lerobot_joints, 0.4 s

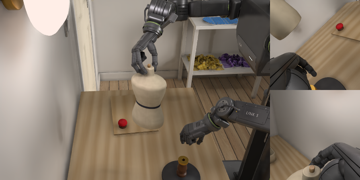R joints 88 -1 -69 75 71 -61 64, 524 224 427, -23 53 -82, 92 40 0, 22, tips 12 22 104, 20 55 106, 5 58 105, -9 36 47, -18 35 43. L joints 83 83 -122 139 18 -48 80, 367 260 142, 1 -7 -100, -99 11 -1, 27, tips 14 -12 104, 12 -67 105, 6 -37 57, -8 -33 50, -18 -34 46. Torso joints 792. Base. Camera 594 969 880, -3 -81 -58, -100 4 0
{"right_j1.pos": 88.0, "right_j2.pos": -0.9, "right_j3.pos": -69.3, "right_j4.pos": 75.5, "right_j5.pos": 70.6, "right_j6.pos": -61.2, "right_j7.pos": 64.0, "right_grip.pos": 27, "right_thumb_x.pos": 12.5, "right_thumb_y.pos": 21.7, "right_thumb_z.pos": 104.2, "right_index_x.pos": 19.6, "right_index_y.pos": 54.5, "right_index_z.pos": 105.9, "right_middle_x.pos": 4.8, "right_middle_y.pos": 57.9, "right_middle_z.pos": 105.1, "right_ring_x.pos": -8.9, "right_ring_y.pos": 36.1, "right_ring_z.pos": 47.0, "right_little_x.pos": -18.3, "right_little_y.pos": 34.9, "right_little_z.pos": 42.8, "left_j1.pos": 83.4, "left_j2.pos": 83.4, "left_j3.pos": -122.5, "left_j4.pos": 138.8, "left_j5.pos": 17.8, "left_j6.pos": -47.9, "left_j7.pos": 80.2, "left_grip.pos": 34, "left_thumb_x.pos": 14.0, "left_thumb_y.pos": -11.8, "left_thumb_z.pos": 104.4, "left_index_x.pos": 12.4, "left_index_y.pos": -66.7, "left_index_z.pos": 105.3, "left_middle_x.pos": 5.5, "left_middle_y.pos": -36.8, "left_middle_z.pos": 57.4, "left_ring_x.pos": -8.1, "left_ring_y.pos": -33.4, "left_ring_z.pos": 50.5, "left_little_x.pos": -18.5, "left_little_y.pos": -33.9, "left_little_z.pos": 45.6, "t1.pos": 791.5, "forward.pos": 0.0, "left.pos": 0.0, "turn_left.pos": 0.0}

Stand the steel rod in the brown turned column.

{"right_j1.pos": 88.0, "right_j2.pos": -0.8, "right_j3.pos": -69.3, "right_j4.pos": 75.5, "right_j5.pos": 70.6, "right_j6.pos": -61.3, "right_j7.pos": 64.0, "right_grip.pos": 9, "right_thumb_x.pos": 13.6, "right_thumb_y.pos": 34.9, "right_thumb_z.pos": 100.2, "right_index_x.pos": 18.6, "right_index_y.pos": 47.0, "right_index_z.pos": 103.9, "right_middle_x.pos": 5.2, "right_middle_y.pos": 52.4, "right_middle_z.pos": 102.8, "right_ring_x.pos": -9.1, "right_ring_y.pos": 36.4, "right_ring_z.pos": 46.9, "right_little_x.pos": -17.8, "right_little_y.pos": 34.5, "right_little_z.pos": 43.6, "left_j1.pos": 77.7, "left_j2.pos": 62.2, "left_j3.pos": -114.3, "left_j4.pos": 143.3, "left_j5.pos": 14.2, "left_j6.pos": -65.9, "left_j7.pos": 109.6, "left_grip.pos": 36, "left_thumb_x.pos": 12.5, "left_thumb_y.pos": -11.1, "left_thumb_z.pos": 104.4, "left_index_x.pos": 12.4, "left_index_y.pos": -67.6, "left_index_z.pos": 105.3, "left_middle_x.pos": 5.5, "left_middle_y.pos": -36.6, "left_middle_z.pos": 61.7, "left_ring_x.pos": -8.2, "left_ring_y.pos": -33.9, "left_ring_z.pos": 55.1, "left_little_x.pos": -17.5, "left_little_y.pos": -32.7, "left_little_z.pos": 49.5, "t1.pos": 791.8, "forward.pos": 0.0, "left.pos": 0.0, "turn_left.pos": 0.0}
